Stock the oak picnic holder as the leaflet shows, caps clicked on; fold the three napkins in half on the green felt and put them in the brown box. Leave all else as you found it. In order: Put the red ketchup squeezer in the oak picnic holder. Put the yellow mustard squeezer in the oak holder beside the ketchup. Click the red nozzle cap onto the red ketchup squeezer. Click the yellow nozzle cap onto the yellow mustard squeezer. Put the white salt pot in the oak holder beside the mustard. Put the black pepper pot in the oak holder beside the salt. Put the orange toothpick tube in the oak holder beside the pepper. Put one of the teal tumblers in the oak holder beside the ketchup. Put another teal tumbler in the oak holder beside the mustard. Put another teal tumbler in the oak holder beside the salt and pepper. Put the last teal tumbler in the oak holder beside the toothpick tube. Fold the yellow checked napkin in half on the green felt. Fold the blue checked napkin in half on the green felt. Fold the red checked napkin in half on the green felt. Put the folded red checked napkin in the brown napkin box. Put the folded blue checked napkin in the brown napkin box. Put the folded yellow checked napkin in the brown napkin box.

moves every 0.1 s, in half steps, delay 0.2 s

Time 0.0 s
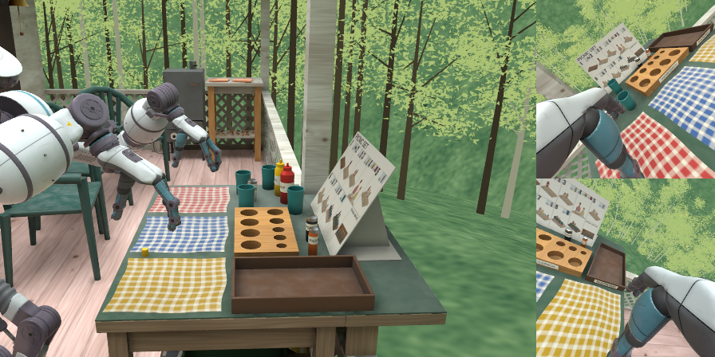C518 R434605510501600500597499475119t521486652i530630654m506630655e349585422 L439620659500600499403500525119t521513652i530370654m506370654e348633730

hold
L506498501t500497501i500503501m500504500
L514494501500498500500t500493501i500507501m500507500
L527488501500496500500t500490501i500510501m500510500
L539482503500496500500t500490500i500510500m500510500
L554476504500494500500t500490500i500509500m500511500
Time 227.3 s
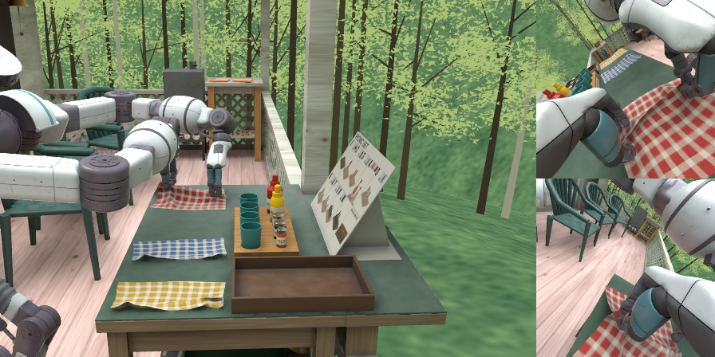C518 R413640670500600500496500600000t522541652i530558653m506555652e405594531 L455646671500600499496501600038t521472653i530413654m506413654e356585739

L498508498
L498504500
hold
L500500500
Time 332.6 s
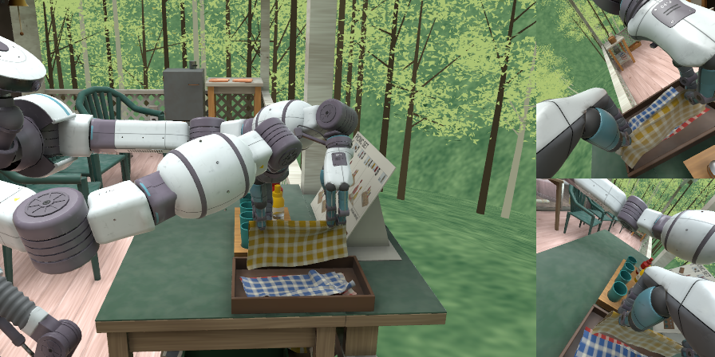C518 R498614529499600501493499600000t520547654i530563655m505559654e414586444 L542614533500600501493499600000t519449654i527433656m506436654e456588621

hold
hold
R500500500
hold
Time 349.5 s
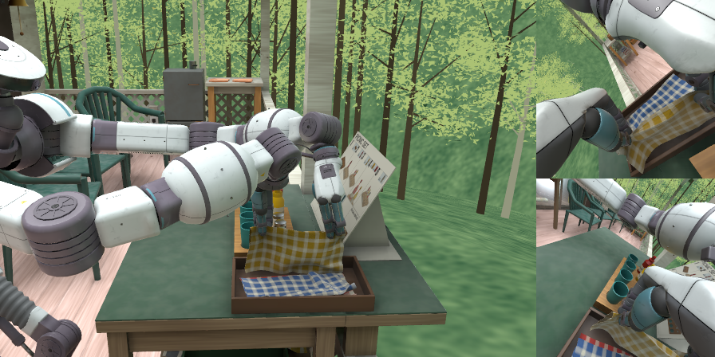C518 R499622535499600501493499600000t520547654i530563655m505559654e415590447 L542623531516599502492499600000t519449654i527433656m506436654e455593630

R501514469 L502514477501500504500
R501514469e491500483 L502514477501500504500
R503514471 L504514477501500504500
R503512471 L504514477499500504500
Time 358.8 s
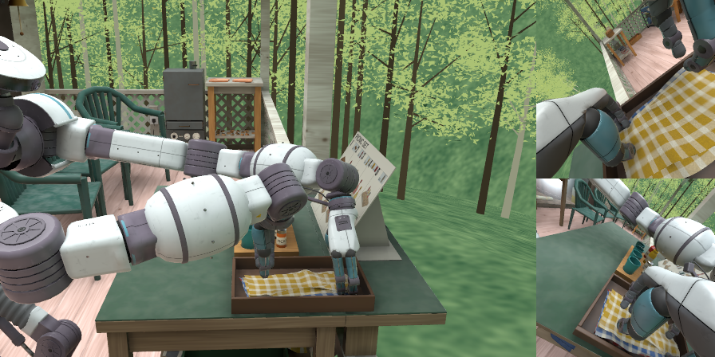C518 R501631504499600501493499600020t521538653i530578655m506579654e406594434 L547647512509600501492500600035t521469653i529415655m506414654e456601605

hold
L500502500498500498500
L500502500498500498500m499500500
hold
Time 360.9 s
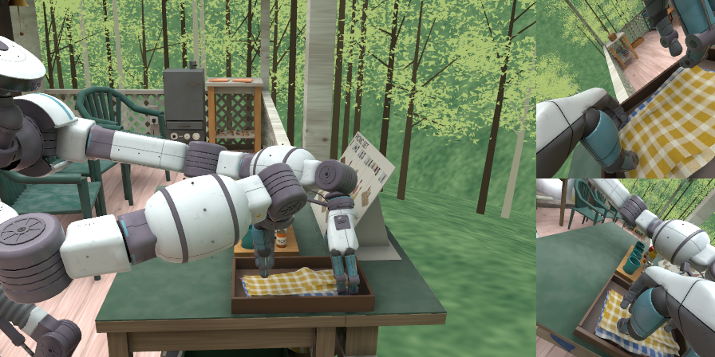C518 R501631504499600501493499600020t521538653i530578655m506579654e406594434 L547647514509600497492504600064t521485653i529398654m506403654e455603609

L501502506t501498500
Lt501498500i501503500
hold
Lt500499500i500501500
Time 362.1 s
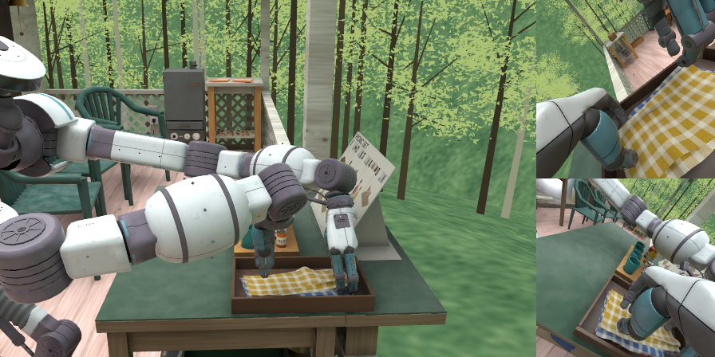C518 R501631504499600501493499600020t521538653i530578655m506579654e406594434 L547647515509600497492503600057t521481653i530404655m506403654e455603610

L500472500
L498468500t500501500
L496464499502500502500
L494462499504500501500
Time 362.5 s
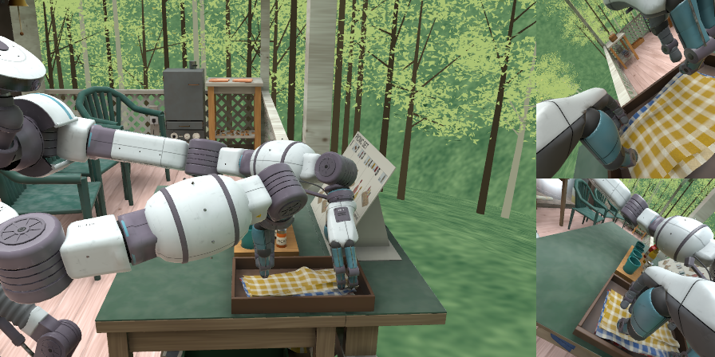C518 R501631504499600501493499600020t521538653i530578655m506579654e406594434 L546641515509600497492504600056t521480653i530404655m506403654e456601611

L492464499
L492468499504500501500
L494472499
L495478497
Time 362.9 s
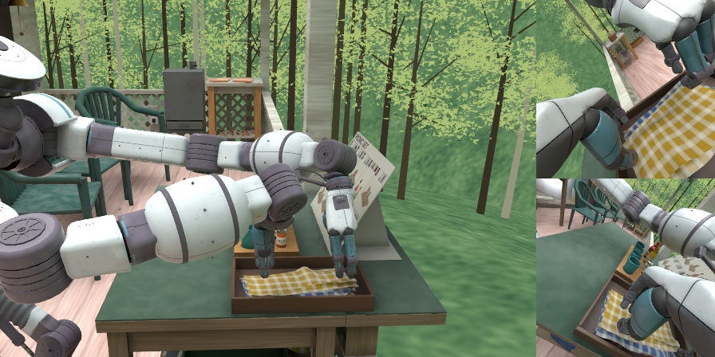C518 R501631504499600501493499600020t521538653i530578655m506579654e406594434 L545634515509600500492501600056t521480653i530404655m506403654e456597610

L496486499502500500500e503484504
L498492500
hold
hold
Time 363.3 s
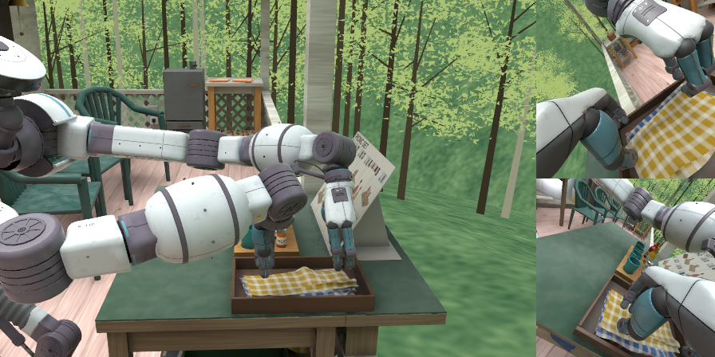C518 R501631504499600501493499600020t521538653i530578655m506579654e406594434 L544630515509600501492499600056t521480653i530404655m506403654e457594611

L500500500
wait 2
R498498500t500498500i500502500m500501500 L498494500500500502500t500502500i500498500m500498500
R496494499t500495500i500505500m500505500 L494488501t500505500i500495500m500495500
R493488497t500492500i500508500m500508500 L490480502500500502500t500508500i500492500m500492500
R489484498t500490500i500510500m500510500 L486476503501500504500t500510500i500490500m500490500
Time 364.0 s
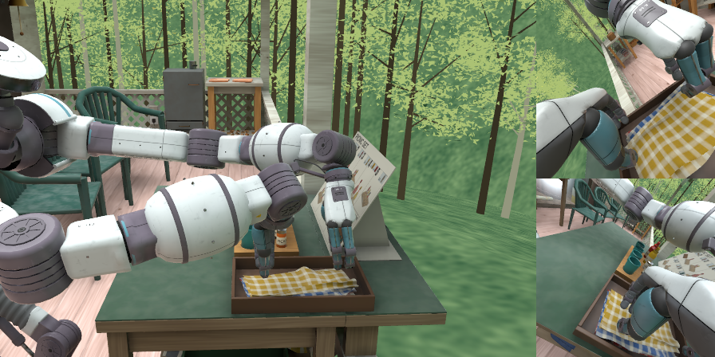C518 R501631504499600501493499600022t521537653i530579655m506579654e406594434 L544629515508600501492499600058t521481653i530403655m506402654e457593611

R487478498t500489500i500511500m500511500 L482466503499500504500t500511500i500489500m500489500
R485474495t500489500i500511500m500511500 L478460504499500506500t500512500i500489500m500489500
R483468495t500488500i500511500m500511500 L470452505499500508500t500512500i500489500m500489500
R479464494t501488500i500511500m500511500e487480482 L462448505499500508500t500511500i500489500m500489500
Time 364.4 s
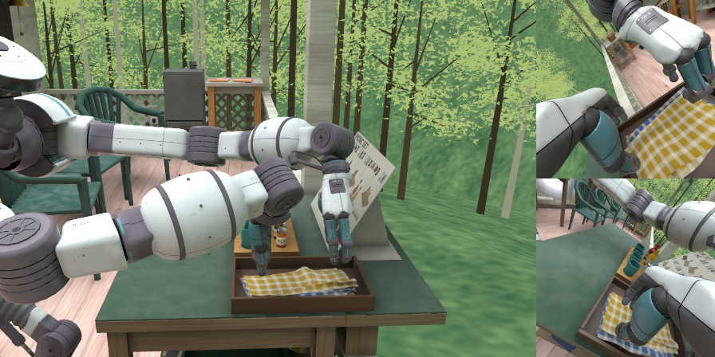C518 R498627503499600501493499600047t521525653i530592655m506592654e404592431 L540623515506600501493499600083t521493653i530390655m506390655e457591613

R474458492t501488500i500511500m500511500e484478479 L449450509499500506500t500511500i500491500m500489500
R468456492t500489500i500511500m500511500e479484475 L433458514501500506500t500510499i500494500m500490500
R462462493t500489500i500510500m500511500e477490474 L422472518501500504500i500494499m500493500
R459466489t500489500i500510500m500510500e472488469 L418480519t501503499e490504567
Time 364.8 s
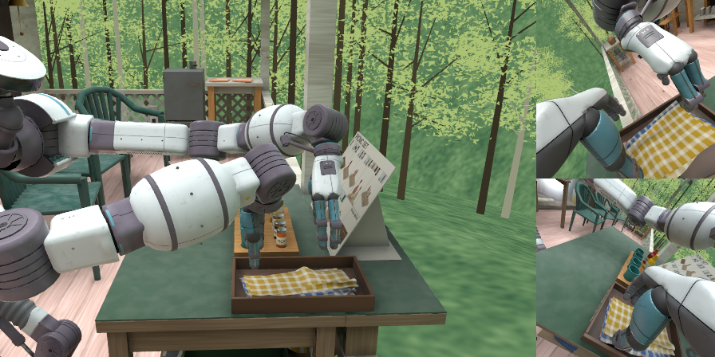C518 R493619501500600501493499600076t522510653i530606655m506606655e401588427 L530613517501600501492499600114t521509653i530376655m505375655e456589621

R453474490t500489500i500510500m500510500e470492467 L416488519i500497499e488506567
R449478489t500489500i500510500m500511500e467496465 L416490519e487506561
R447486489t500490499m500511500e465498466 L416490519e486508555
R447490489t500492499i500506499m500509500e463500466 L416488519e485508552
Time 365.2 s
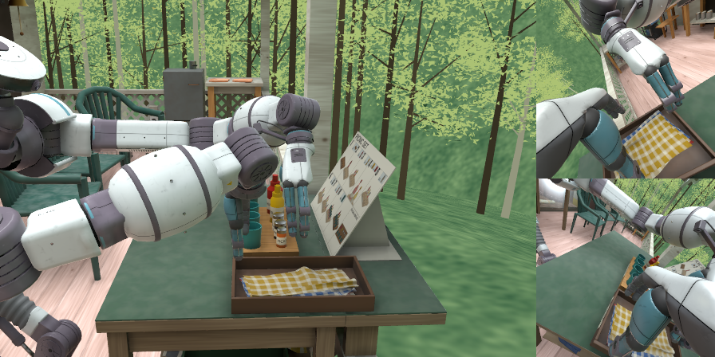C518 R484612499500600501493499600104t521496653i530620655m505620655e395586420 L513608521501600501492499600119t522513652i530371654m505370655e454590636

R447492489i500505499e463502466 L416490519e483502552
R447492489e462502468 L416492519e485502550
R447492489e462502468 L416490521e482502548
R445492490e462502470 L417490525e482502546
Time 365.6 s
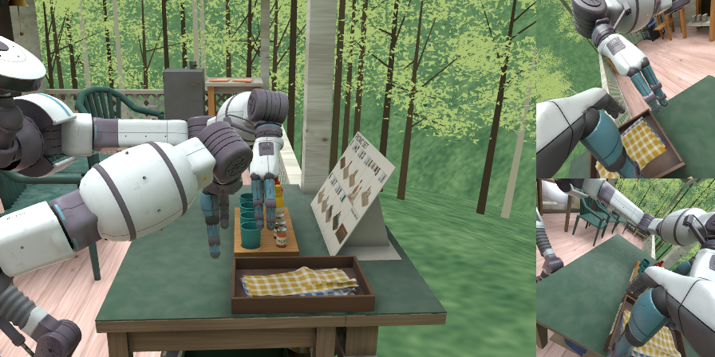C518 R472610497500600501493499600119t521486652i530629654m505630655e386586413 L495606525501600501492499600119t522514652i530370654m505370655e450591647

R445492490e460500471 L421490533e479500553
R447492489e460500473 L422492541e476500557
R448492491e461500475 L425494548e472500560
R448492491e461500475 L430496553e468500561
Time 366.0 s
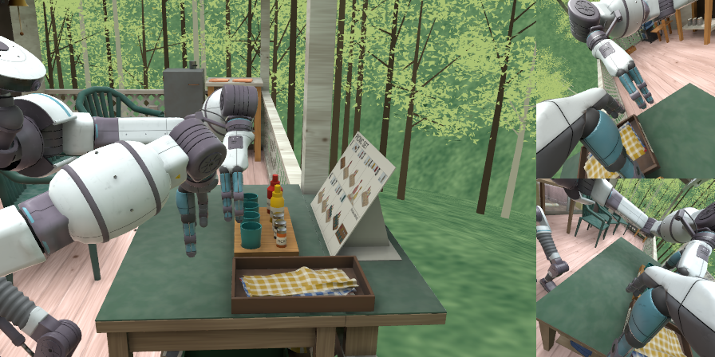C518 R460608495500600501493499600119t521486652i530628654m505631655e378586406 L477604531501600501492499600119t522514652i530370654m505370655e446590658

R445492490e459500475 L437496558e465500565
R445492490e459498475 L442498561e461500566
R447492489e457498477 L445498567e456500571
R447492489e457498477 L448500570e450498572
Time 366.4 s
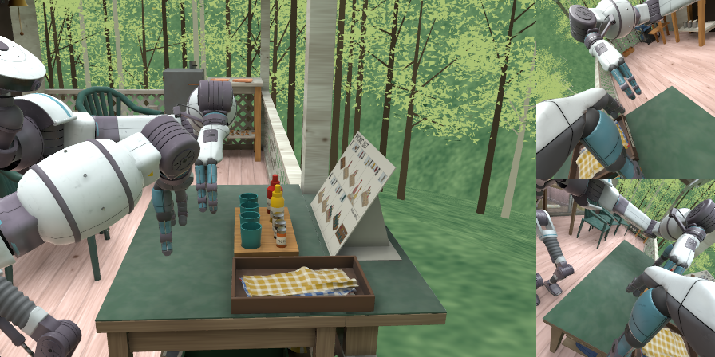C518 R448607492500600501493499600119t521486652i530628654m505631655e369586400 L462603543501600501492499600119t522514652i530370654m505370655e438590672

R445492490e458498479 L450500572
R445492490e458500479 L452500572
R447492489e458496481 L452500572
R450494491e458498481 L454500569
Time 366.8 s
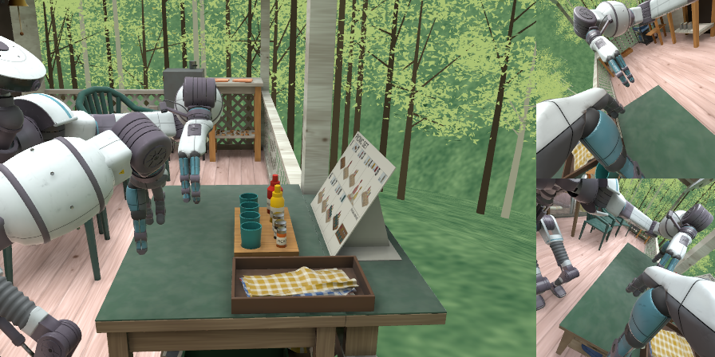C518 R437605490500600501493499600119t521486652i530628654m505631655e359586396 L451602558501600501493499600119t522514652i530370654m505370655e426589688

R454492492e463498484 L457498565
R458494491e465500486 L462500558
R464494492e470496489 L468500548
R470496493e474498491 L473502542498500502500
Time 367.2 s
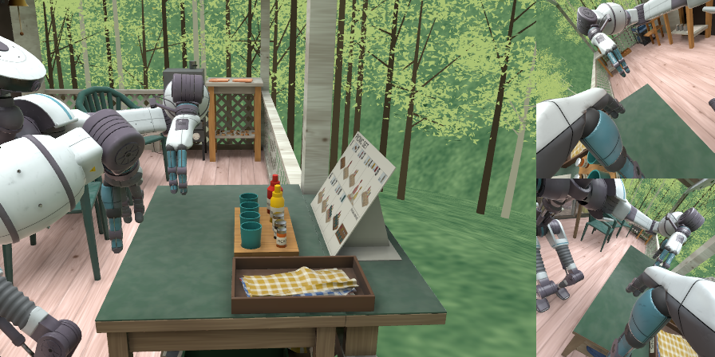C518 R426603488500600501493499600119t521486652i530628654m505631655e351585392 L441602573501600501493499600119t522514652i530370654m505370655e412587701

R477498494e478500492 L477500533
R481498497e485500495 L485500527
R487498498e487494496 L489500518
R493498497e491496497 L494500511
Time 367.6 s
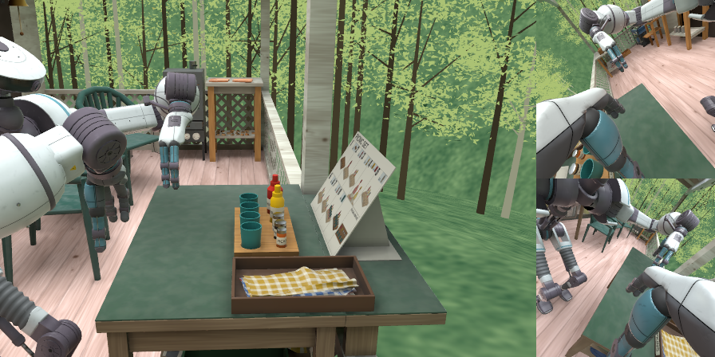C518 R420603487500600501493499600119t521486652i530628654m505631655e346585391 L435602581500600500493500600119t522514652i530370654m505370655e402586708

L497500505
hold
R500500500
hold
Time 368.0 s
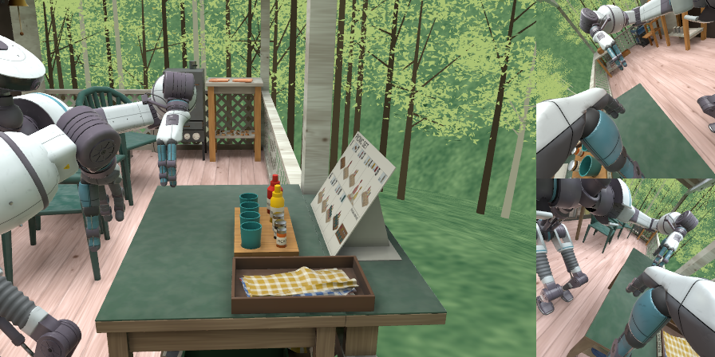C518 R418602486500600501493499600119t521486652i530628654m505631655e345584390 L434602583500600500493500600119t522514652i530370654m505370655e400585709

hold
hold
hold
hold
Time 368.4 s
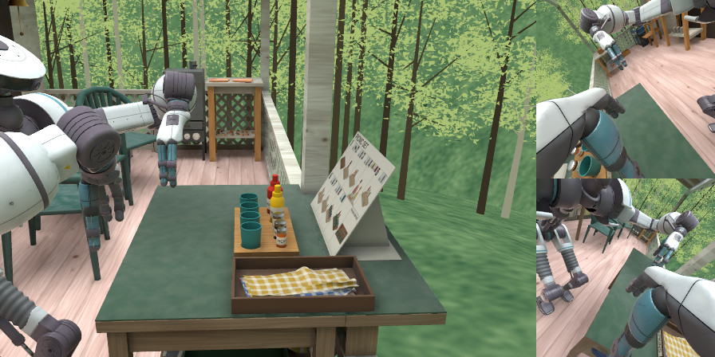C518 R418602486499600501493499600119t521486652i530628654m505631655e345584390 L434602583500600500493500600119t522514652i530370654m505370655e400585709

hold
hold
hold
hold
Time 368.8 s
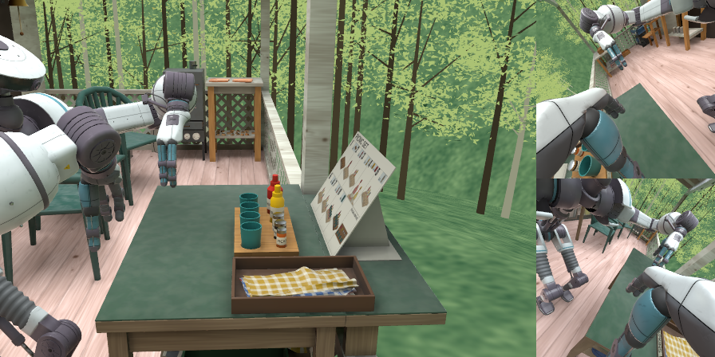C518 R418602486499600501493499600119t521486652i530628654m505631655e345584390 L434602583500600500493500600119t522514652i530370654m505370655e400585709

hold
hold
hold
hold
